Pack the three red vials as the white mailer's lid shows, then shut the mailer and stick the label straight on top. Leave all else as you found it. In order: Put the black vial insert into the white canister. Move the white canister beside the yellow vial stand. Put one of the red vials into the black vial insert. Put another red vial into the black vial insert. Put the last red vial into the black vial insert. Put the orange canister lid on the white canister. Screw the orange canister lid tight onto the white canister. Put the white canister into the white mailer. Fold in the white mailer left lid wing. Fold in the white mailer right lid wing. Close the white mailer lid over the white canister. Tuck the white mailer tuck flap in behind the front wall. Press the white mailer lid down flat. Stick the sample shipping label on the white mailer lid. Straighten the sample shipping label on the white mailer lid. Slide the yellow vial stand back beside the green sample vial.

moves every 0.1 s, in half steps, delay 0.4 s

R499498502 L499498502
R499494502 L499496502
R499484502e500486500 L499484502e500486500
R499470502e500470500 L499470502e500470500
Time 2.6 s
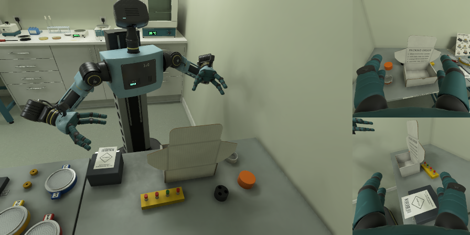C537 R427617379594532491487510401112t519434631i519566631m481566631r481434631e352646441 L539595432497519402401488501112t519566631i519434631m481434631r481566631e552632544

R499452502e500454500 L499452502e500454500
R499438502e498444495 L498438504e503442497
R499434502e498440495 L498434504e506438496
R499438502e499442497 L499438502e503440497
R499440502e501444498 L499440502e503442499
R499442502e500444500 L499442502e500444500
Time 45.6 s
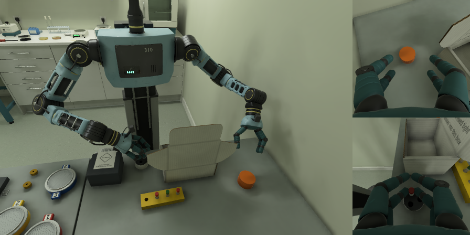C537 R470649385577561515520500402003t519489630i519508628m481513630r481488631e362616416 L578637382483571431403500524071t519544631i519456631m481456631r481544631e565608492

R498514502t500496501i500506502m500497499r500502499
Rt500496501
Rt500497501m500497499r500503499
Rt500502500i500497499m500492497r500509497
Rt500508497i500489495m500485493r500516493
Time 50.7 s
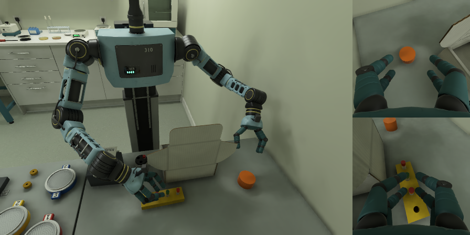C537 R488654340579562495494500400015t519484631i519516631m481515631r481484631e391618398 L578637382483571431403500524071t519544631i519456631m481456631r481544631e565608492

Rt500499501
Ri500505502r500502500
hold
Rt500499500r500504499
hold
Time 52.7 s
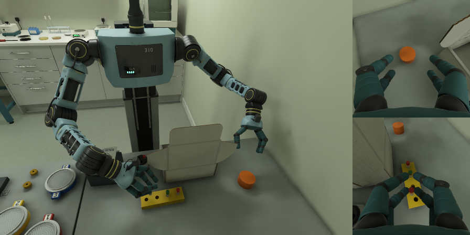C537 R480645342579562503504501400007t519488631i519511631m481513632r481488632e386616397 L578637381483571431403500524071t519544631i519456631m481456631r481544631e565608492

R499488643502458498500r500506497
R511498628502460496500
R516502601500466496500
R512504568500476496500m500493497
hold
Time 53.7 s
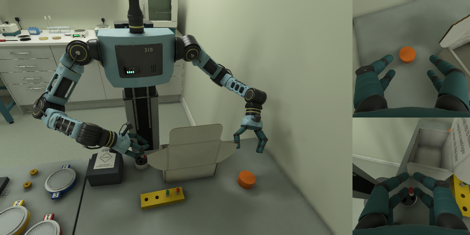C537 R469640381571562534544500410007t519488631i519511631m481512631r481487631e368615407 L578637382483571431403500524071t519544631i519456631m481456631r481544631e565608492

R496504498
R493508491m500492498r500508497
R489516489
R489522489r500509497
R491524493m500492497
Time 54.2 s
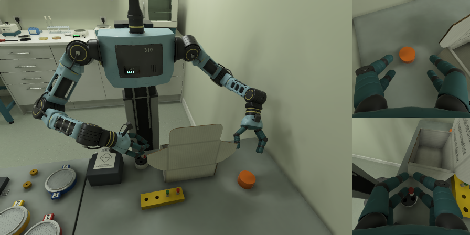C537 R469640382571561535544500410007t519488631i519511631m481512631r481488632e368615407 L578637381483571431403500524071t519544631i519456631m481456631r481544631e565608492

R494520497
Rr500509496
R498506502
Rm500491496
hold
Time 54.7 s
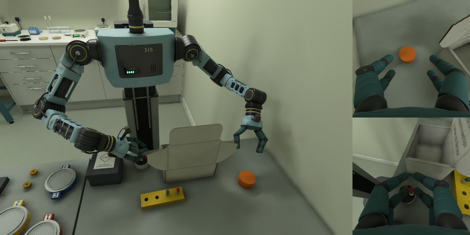C537 R468644379571561535544500410007t519488631i519511631m481512632r481488632e368615407 L578637381483571431403500524071t519544631i519456631m481456631r481544631e565608492

hold
hold
R500502502
R500506502m500491496
R498512502
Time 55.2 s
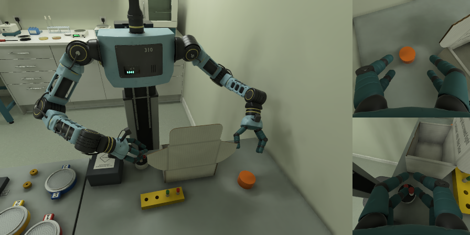C537 R467645379571561535544500410007t519488631i519511631m481512631r481488631e369615408 L578637382483571431403500524071t519544631i519456631m481456631r481544631e565608492

R498514502
R498514502
R498514500m500490496r500510496
R498514500
R498514500
R500514502
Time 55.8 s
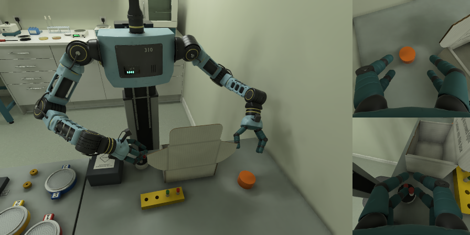C537 R468647379571561535544500410007t519488631i519511631m481512631r481488631e369616408 L578637381483571431403500524071t519544631i519456631m481456631r481544631e565608492

R500514502
R498514502
R498514500
R498514500
R498514502m500489496
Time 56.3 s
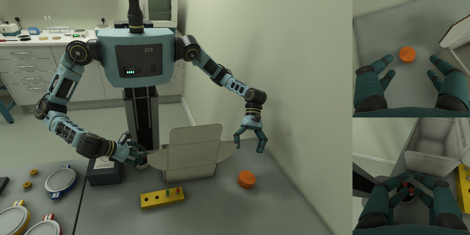C537 R468650379571561535544500410007t519488631i519511631m481512631r481488631e369616409 L578637381483571431403500524071t519544631i519456631m481456631r481544631e565608492

R498510502
hold
hold
Rt500495500i500505500m500494496r500505496
Rt500494500i500506500m500496496r500503496
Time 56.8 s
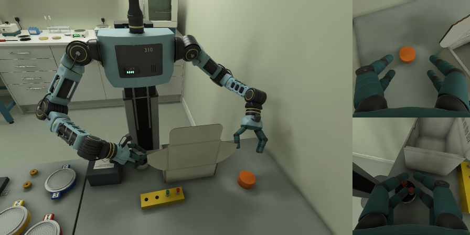C537 R468653379571561535544500410007t519488631i519511631m481512631r481488631e370617409 L578637381483571431403500524071t519544631i519456631m481456631r481544631e565608492

Rm500497496r500502497
Rm500498497r500502498
Rm500499498r500501499
R498490502m500499499r500500499
R498478502m500500501r500499500
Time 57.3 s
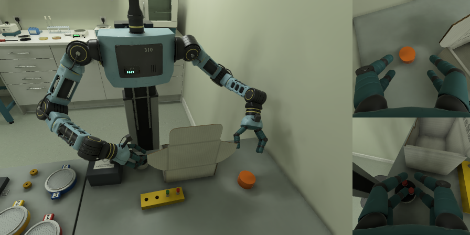C537 R468654379571561535544500410014t519485631i519515631m481512630r481488630e370617409 L578637382483571431403500524071t519544631i519456631m481456631r481544631e565608492

R500462502m500501501r500499501
R500454500t500497500i500504500m500505501r500495501
R500460486504500500500m500506501r500494501
R500474468506500501500t500497500m500506501r500494501
R502486432510502499500m500504501r500496501
